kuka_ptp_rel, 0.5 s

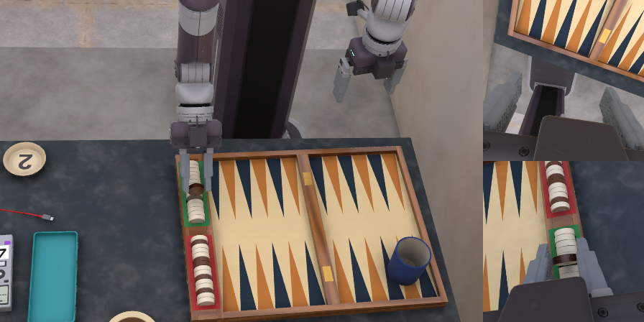R joints 30 41 60 82 -19 -48 -1, 457 -351 932, 70 -11 -70, -16 -99 0, 31. L joints -31 35 12 99 0 33 31, 413 -21 1086, 0 0 -100, 0 -100 0, 94. Torso joints 882. Camera 1294 -640 2198, -55 25 -80, 28 96 10

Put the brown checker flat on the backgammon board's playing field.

R: PTP_REL {A1 -5.88, A2 -3.08, A3 -3.33, A4 2.17, A5 8.34, A6 13.09, A7 -1.66}
R: GRIP(28.1)
L: PTP_REL {A1 0.07, A2 -0.10, A3 0.05, A4 0.13, A5 0.04, A6 -0.11, A7 -0.10}
